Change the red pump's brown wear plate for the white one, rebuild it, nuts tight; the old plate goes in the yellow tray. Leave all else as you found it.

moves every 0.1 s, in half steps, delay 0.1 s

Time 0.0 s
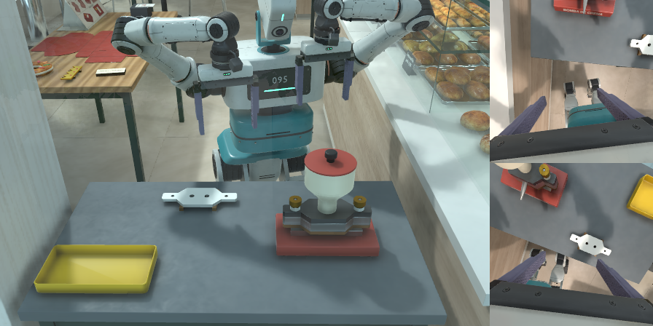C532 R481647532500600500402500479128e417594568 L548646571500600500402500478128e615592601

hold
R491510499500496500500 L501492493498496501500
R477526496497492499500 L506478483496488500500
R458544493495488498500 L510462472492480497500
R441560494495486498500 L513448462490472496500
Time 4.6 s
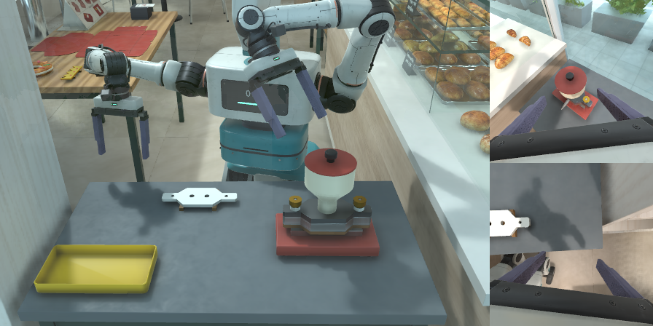C532 R402678554497599487403500523128e372631628 L526628497544577453426500432128e570577542

hold
L510518487
L523540476
L534560462
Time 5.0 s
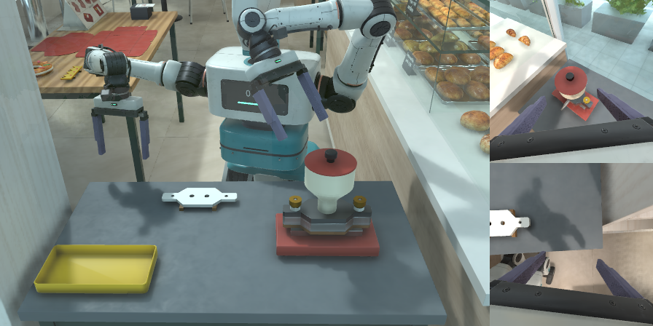C532 R402678554497599487403500523128e372631628 L528632494544577453426500432128e573579540

L542572455
L542572455
L535564460e530522479
L531556464
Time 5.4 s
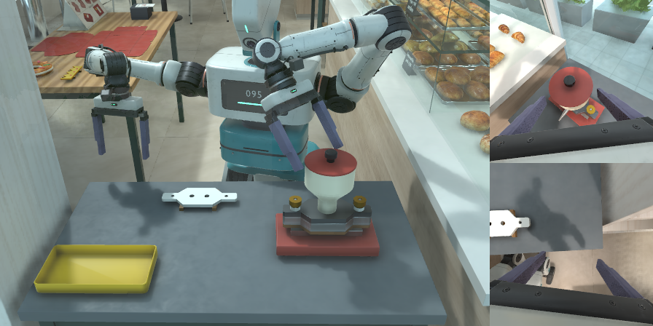C532 R402678554497599487403500523128e372631628 L536645486544577453426500432128e579583535

L528550469
L521538478
L512522487
L504510494
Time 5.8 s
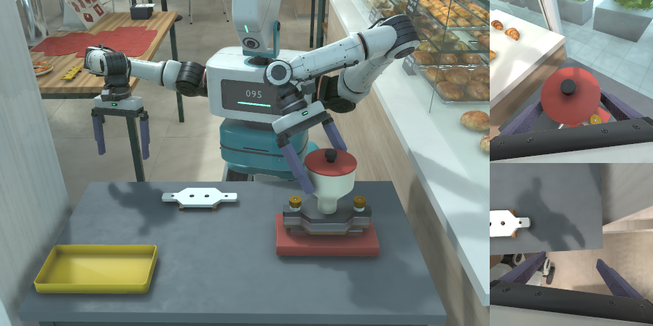C532 R402678554497599487403500523128e372631628 L541655480544577453426500432128e583588531

hold
hold
L500498500498502501494
hold
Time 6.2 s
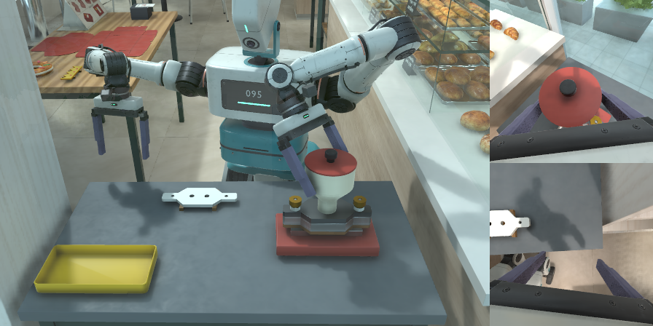C532 R402678554497599487403500523128e372631628 L542655479544577453426500432128e583588531

L502500499500500500500
hold
hold
L500500500500500500494
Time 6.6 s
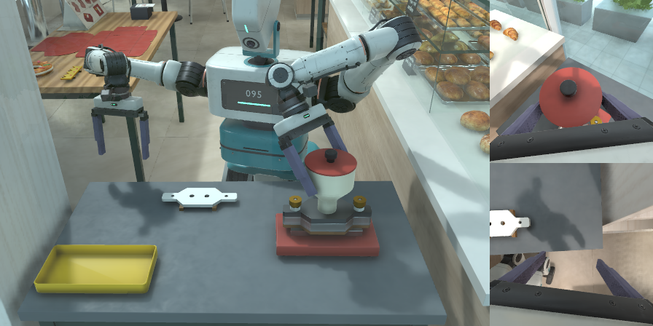C532 R402678554497599487403500523128e372631628 L542655479543577452426500433122e584588531

hold
L500500500500500500494
hold
L500500500500500500494
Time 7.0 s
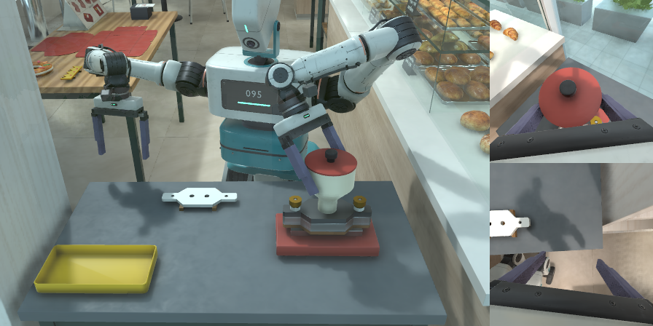C532 R402678554497599487403500523128e372631628 L542655479543577452426500433111e584588531

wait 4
L500484500
L500470500
L500466500
L500474500
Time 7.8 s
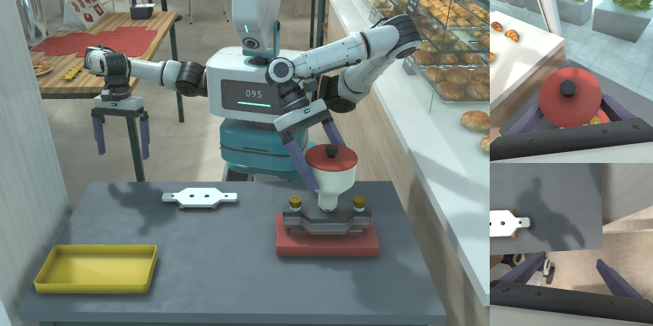C532 R402678554497599487403500523128e372631628 L542652479543577452426500433111e584588532

L500484500
hold
L498496501
hold
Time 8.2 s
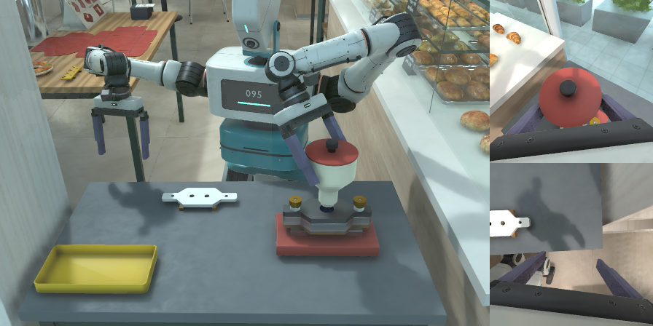C532 R402678554497599487403500523128e372631628 L542649479543577452426500433111e584587533

hold
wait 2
L504496479
L512494454e498506494
L516502429e496512484
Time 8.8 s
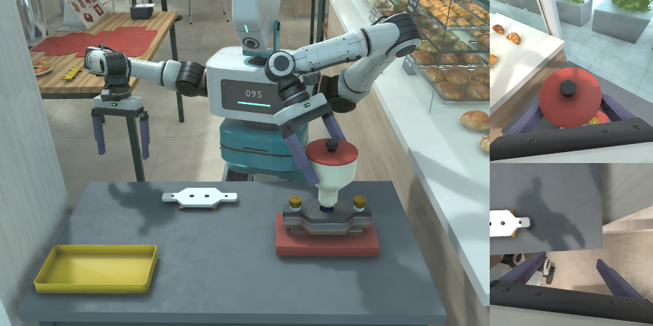C532 R402678554497599487403500523128e372631628 L542648478543576452426500433111e584587532

L518512411e493522473
L517534409e491530467
L516552416e496544458
L516564422e500554452
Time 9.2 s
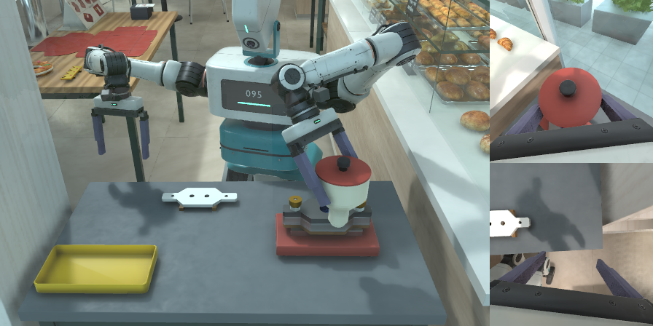C532 R402678554497599487403500523128e372631628 L546652460543577453426500432111e583592527

L516568427e501558454
L512568439e501558459
L508560451
L504550468
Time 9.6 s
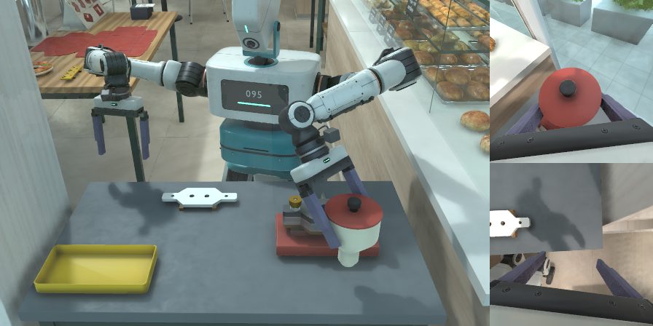C532 R402678554497599487403500523128e372631628 L550668443543577453426500433111e582606516

L503538486
L501526497
L498520501500500500517e503516492
L498510501
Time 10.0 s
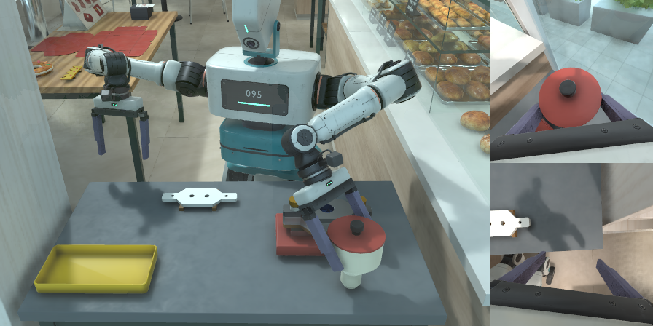C532 R402678554497599487403500523128e372631628 L550675440543577452426500433111e582609514

L500504500
hold
hold
hold
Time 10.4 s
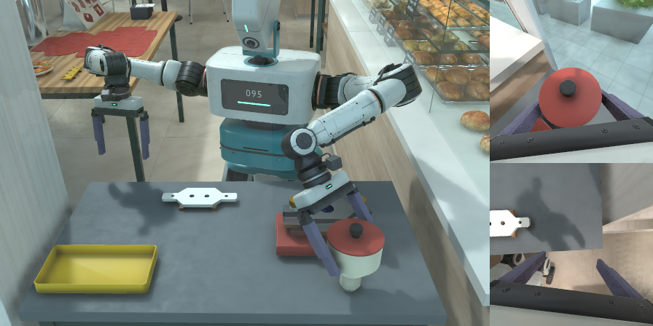C532 R402678554497599487403500523128e372631628 L550677440543576452426500433128e582611513

hold
L490480513
L476458527
L462436539
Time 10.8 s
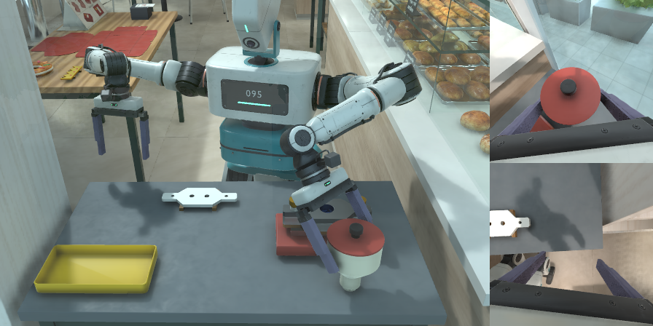C532 R402678554497599487403500523128e372631628 L549674442543577452426500433128e582610514

L459424547
L461420548503496503500
L467428546509494507460
L469456545515488516460
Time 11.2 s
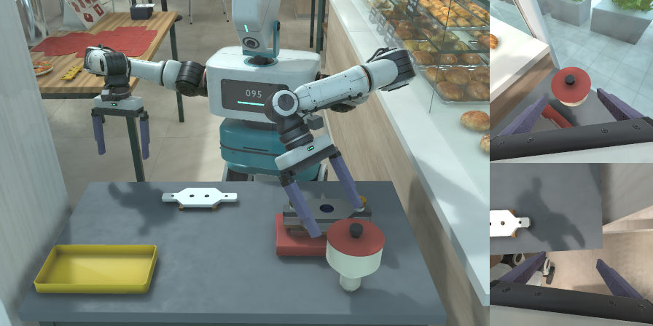C532 R402678554497599487403500523128e372631628 L540658452543578454427500432128e578603517

L472486548520482522460
L473500550522480523500
L473502550522482523460
L470502549521482526460
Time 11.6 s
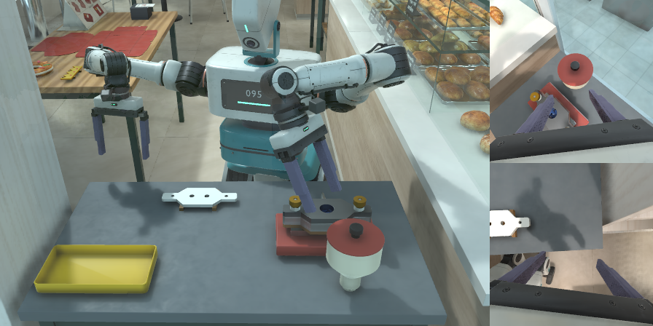C532 R402678554497599487403500523128e372631628 L534654462534590471436500423078e576601518

L470502549519480527473
L470500549519480527500
L469498547518482527500e519502503
L470500544516482528500
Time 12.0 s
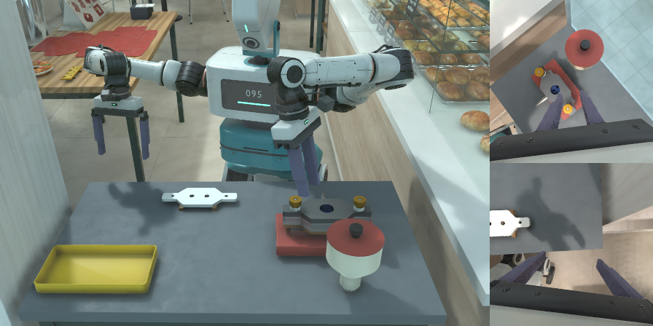C532 R402678554497599487403500523128e372631628 L527654473518598489448500415042e579602517

L474502543515484526500
L479514532512488519500
L485524521507492512500
L491526510503496507500
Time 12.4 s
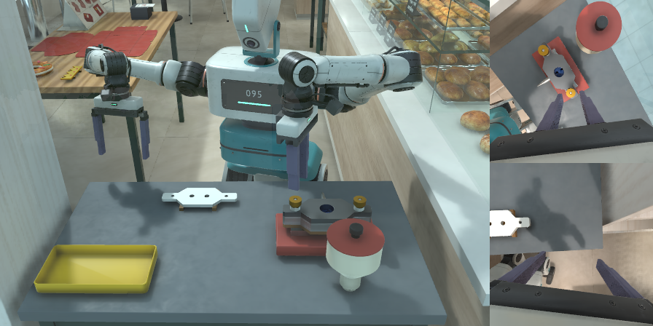C532 R402678554497599487403500523128e372631628 L522656481502600499458500409042e584604518

L499520503
L500512500
hold
hold
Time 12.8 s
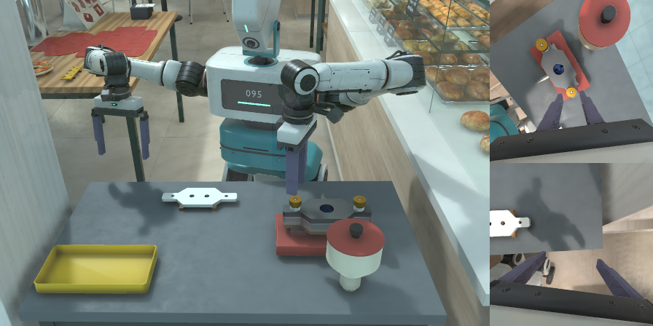C532 R402678554497599487403500523128e372631628 L521660482500600500458500409042e586606517

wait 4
L500516500
L502534499
L502544499
L500544500
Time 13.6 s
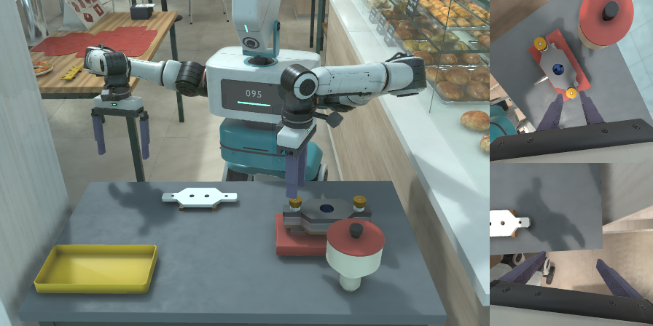C532 R402678554497599487403500523128e372631628 L522664482500600500458500409042e587608516

L500534500
L500520500
L500508500
hold
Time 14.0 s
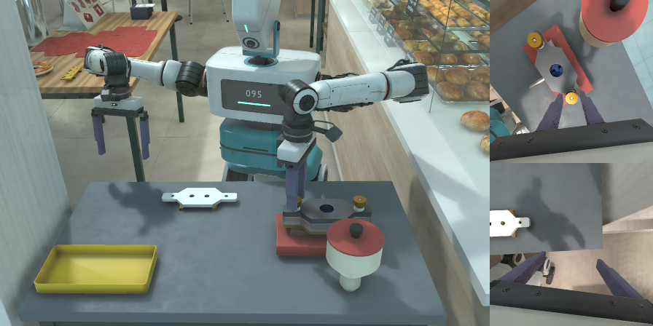C532 R402678554497599487403500523128e372631628 L521671482500600500458500409042e588610516

hold
L500500500502500499474
hold
L500502500
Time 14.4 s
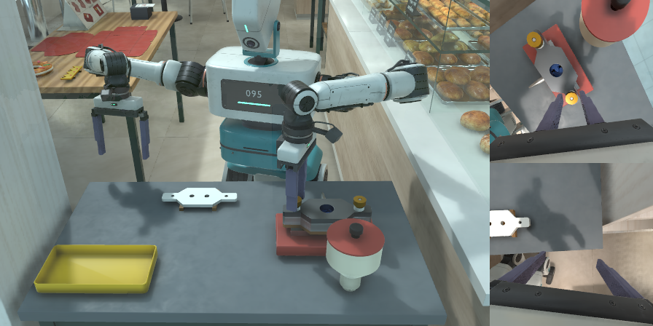C532 R402678554497599487403500523128e372631628 L522671482500600500458500409042e588610515

hold
hold
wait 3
L500502500500458500500e499488507
L500502500500416500500
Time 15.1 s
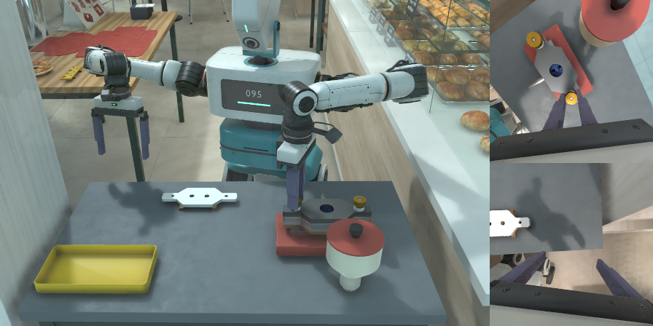C532 R402678554497599487403500523128e372631628 L521671482500600500458500409027e588610515

L500502500500398500500
L500502500500398500500e497480510
L500502500500400500500
L500502500500400500500
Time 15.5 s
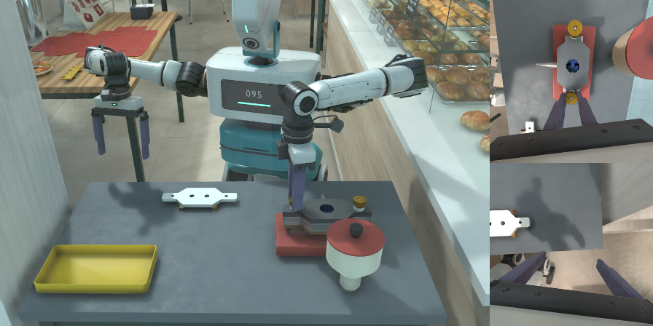C532 R402678554497599487403500523128e372631628 L521671482500600500534500406027e587605518

L500502500500400500500
L500502500500400500500e492478512
L500502500499400498500
L500502500499400498500
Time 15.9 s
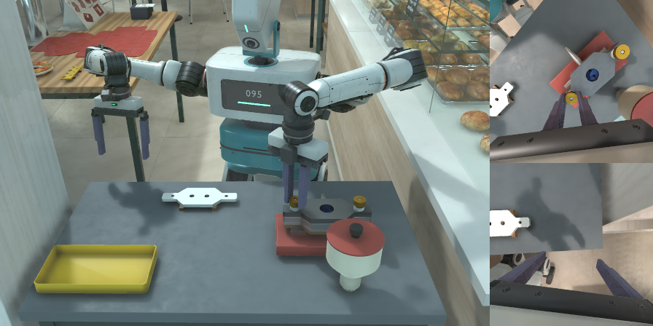C532 R402678554497599487403500523128e372631628 L521671482500600500589500455027e586601520

L500502500500400500500
L500502500500400500500e495492504
L500502500500400500500
L500502500500400500500e499502498
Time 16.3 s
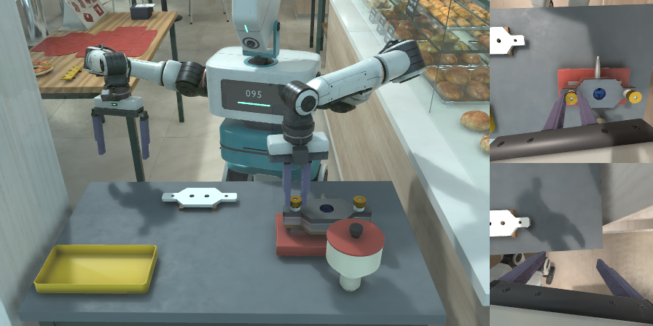C532 R402678554497599487403500523128e372631628 L521671482500600500598500519027e585599521

L500502500500400500500
L500502500502400499515e496498502
L500502500502400499500e499504498
L500502500500414500500e502506495
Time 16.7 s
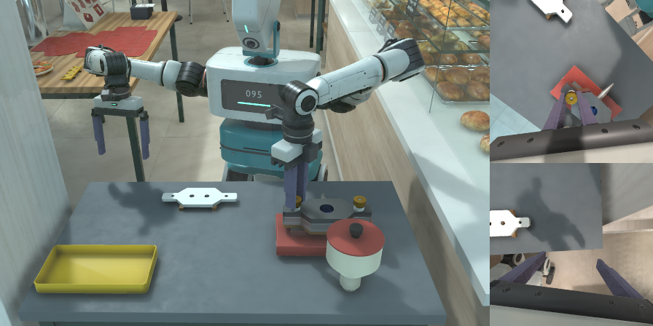C532 R402678554497599487403500523128e372631628 L521671482500600500559500581027e585599522

L500502500500488500500
L500500500500566500500
L500500500500604500500
L500500500500612500500
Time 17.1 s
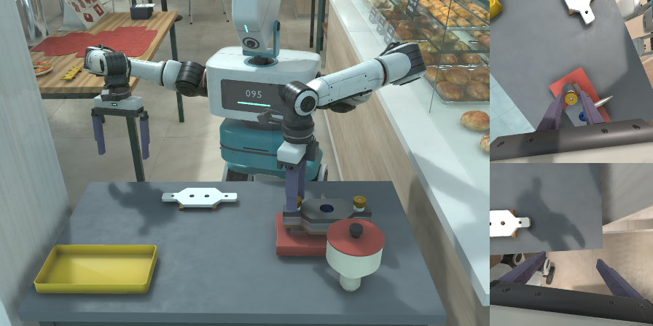C532 R402678554497599487403500523128e372631628 L521671482500600500549500587042e586601520

L500500500500612500500
L500498500500612500500
L500498500500610500500e501514493
L500500500500610500500
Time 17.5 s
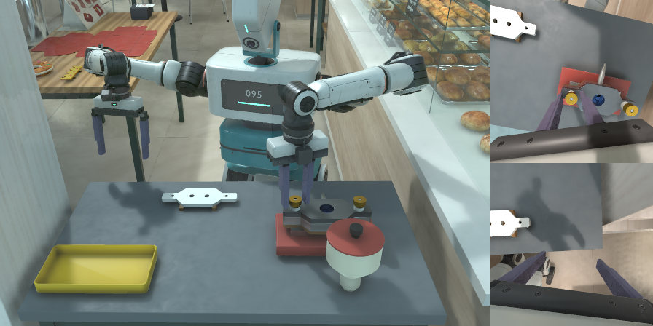C532 R402678554497599487403500523128e372631628 L521671482500600500599500511042e588607517

L500500500500612500500e500508496
L502502499500612500500
L500500500500612500500
L500500500500610500500e501514493
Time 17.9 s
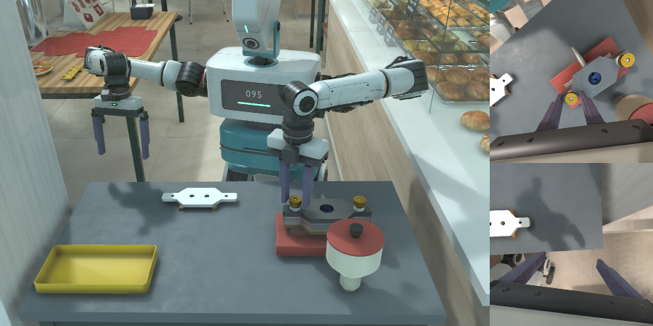C532 R402678554497599487403500523128e372631628 L522671482500600500581500442042e588609516

L499500498500610500500
L498500501500612500500
L500500500500612500500
L500500500500612500500e502512495
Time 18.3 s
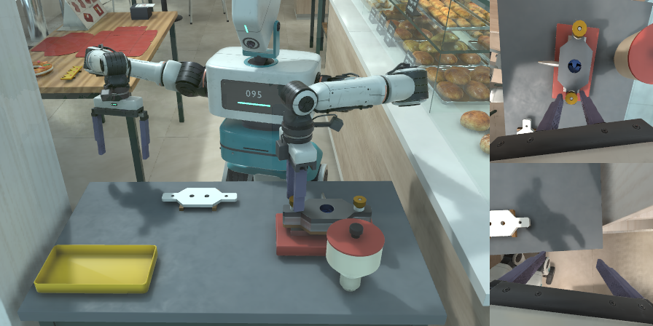C532 R402678554497599487403500523128e372631628 L521671482500600500511500401042e588613514

L500500500500612500500
L500500500502610499500
L500502500502610499500
L500502500500612500500e500510496
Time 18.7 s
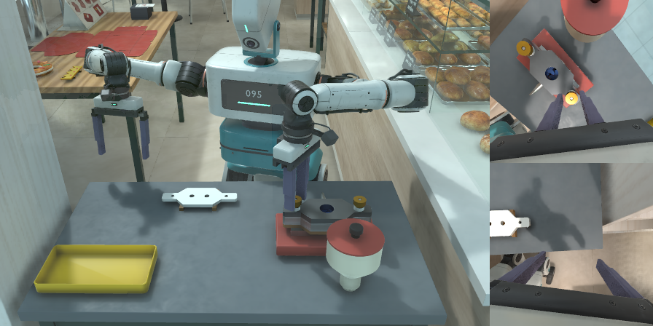C532 R402678554497599487403500523128e372631628 L521671482500600500434500425042e588616513

L502500499500612500500
L500500500500610500474
L500500500500610500500
L500500500500604500500e499508498
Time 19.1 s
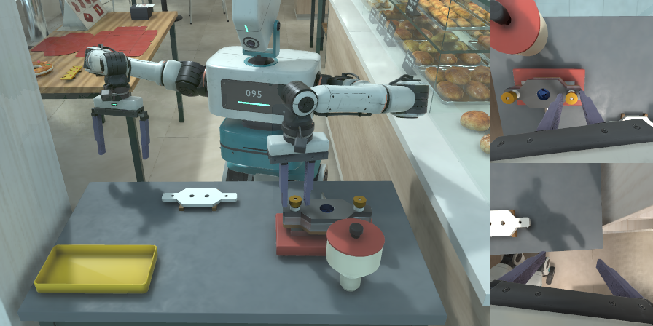C532 R402678554497599487403500523128e372631628 L521671482500600500400500509042e588620511

L500500500500566500500
L498498501500524500500
L500498500
hold
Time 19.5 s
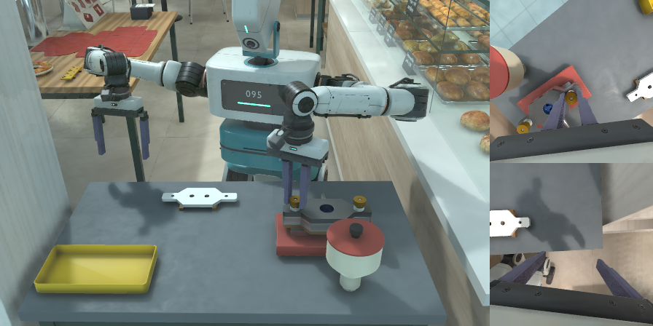C532 R402678554497599487403500523128e372631628 L521671482500600500412500547027e588620511

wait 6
L500496500500454500500
L500496500500408500500
L500496500500390500500
L500496500500390500500e500482506
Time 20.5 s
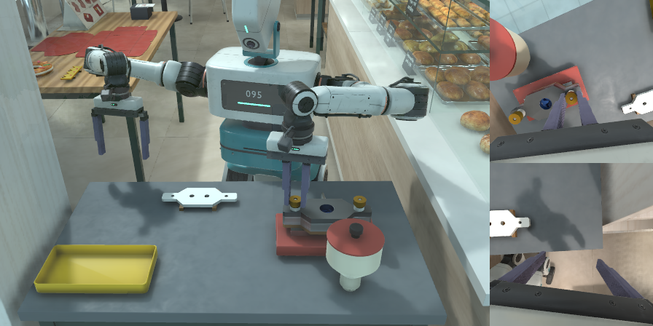C532 R402678554497599487403500523128e372631628 L521671482500600500401500515027e588620512

L500496500500390500500
L500496500500390500500
L500496500500390500500
L500496500500390500500e499482507
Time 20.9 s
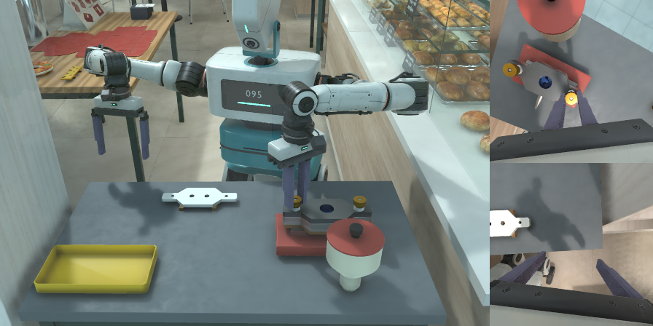C532 R402678554497599487403500523128e372631628 L521671482500600500422500438027e589617513

L500496500500390500500
L500496500500390500500
L500496500500390500500e497480508
L500496500500390500500
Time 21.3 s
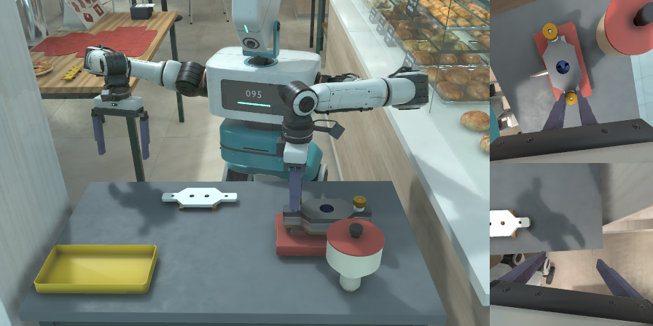C532 R402678554497599487403500523128e372631628 L521671482500600500493500400027e589614514

L501496502500390500500
L501496502500390500500
L501496502500390500500e496478510
L501496502500390500500
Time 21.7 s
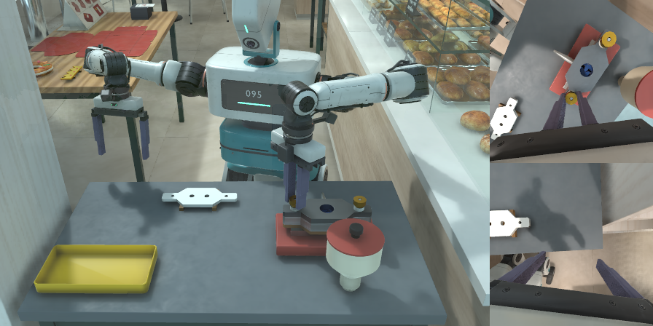C532 R402678554497599487403500523128e372631628 L521671482500600500568500427027e588610516

L501496502500390500500
L501496502500390500500
L501496502500390500500e494476511
L501496502500390500500
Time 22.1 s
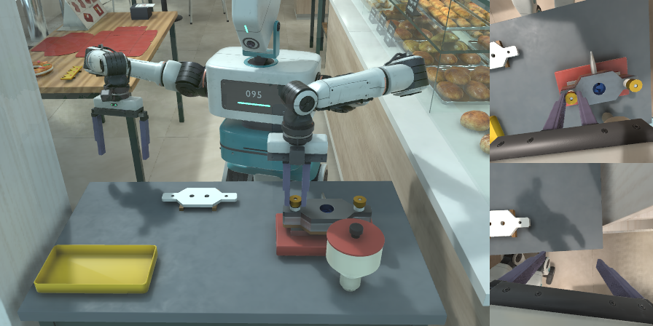C532 R402678554497599487403500523128e372631628 L521671482500600500600500501027e587606518

L501496502500390500500
L501496502500390500515
L501496502500390500500e489476515
L500496500500404500500
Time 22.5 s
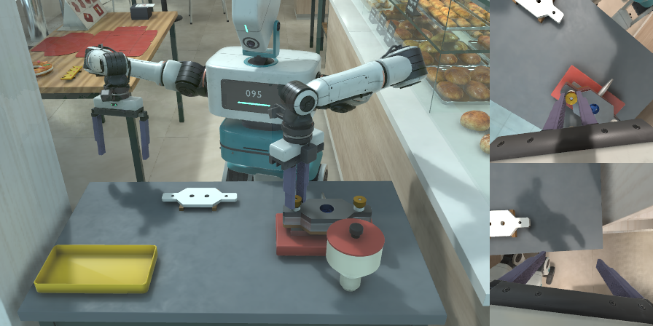C532 R402678554497599487403500523128e372631628 L521671482500600500567500574027e586602520

L500498500500482500500
L500502500502566499500
L502502499502604499500
L502500499500610500500e509518490
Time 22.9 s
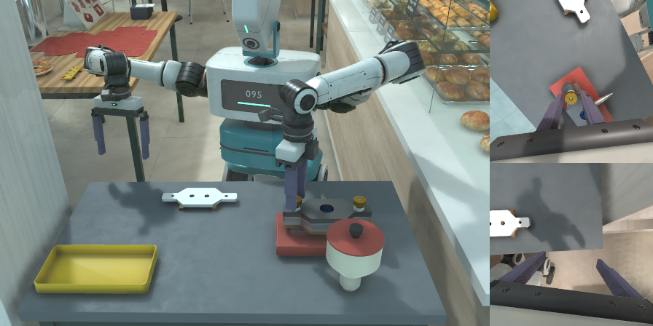C532 R402678554497599487403500523128e372631628 L521670482500600500555500584042e585600521

L500500500501612502500
L498502501500612500500
L499502498500610500500
L500500500500612500500e505516491
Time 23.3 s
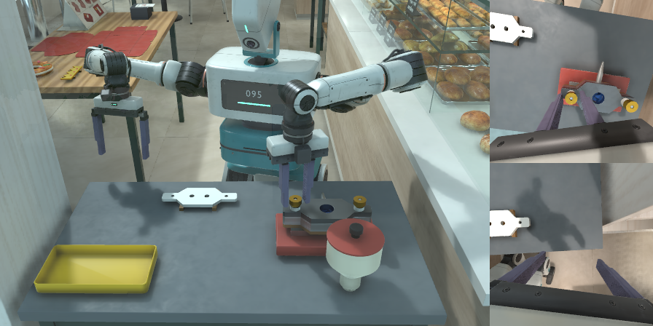C532 R402678554497599487403500523128e372631628 L521670482500600500599500516042e587605518

L500500500501612502500
L500500500500612500500
L502500499500610500500
L500500500500610500500e502514495
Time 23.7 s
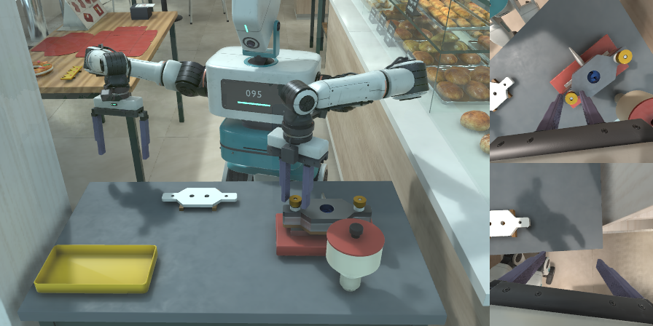C532 R402678554497599487403500523128e372631628 L521670482500600500571500429042e588610515

L500500500500612500500
L498500501500612500500
L500500500500610500500
L500500500502610499500e500512494
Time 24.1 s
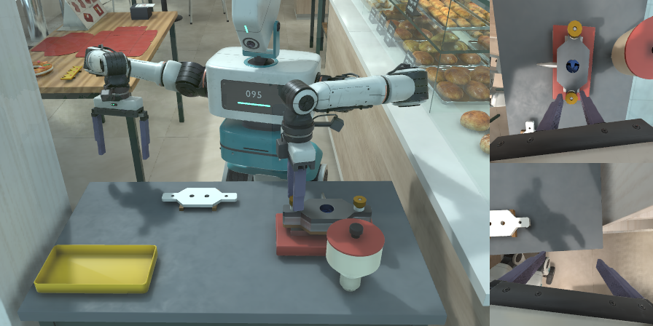C532 R402678554497599487403500523128e372631628 L521670482500600500505500400042e588613514

L500500500502612499500
L500500500500612500500
L500500500500612500500
L500500500500610500500e500512496
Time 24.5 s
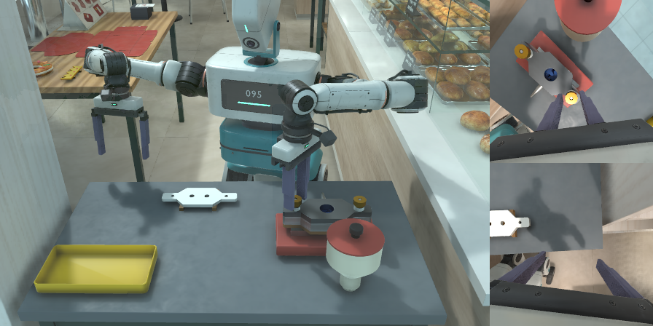C532 R402678554497599487403500523128e372631628 L521670482500600500430500429042e588616513

L500500500500610500500
L500500500500612500474
L500500500500612500500e498508496
L500502500500604500500
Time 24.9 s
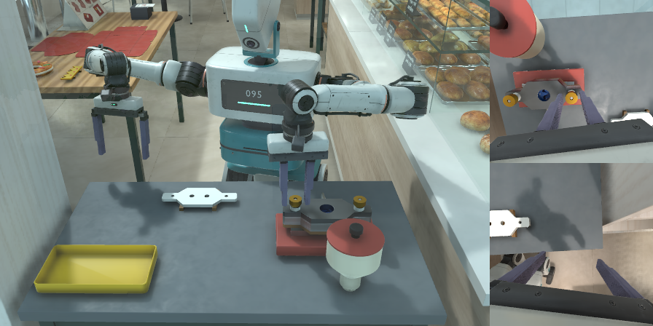C532 R402678554497599487403500523128e372631628 L521670482500600500400500505042e588619512

L500500500500564500500
L500500500500522500500
L500500500500504500500
hold
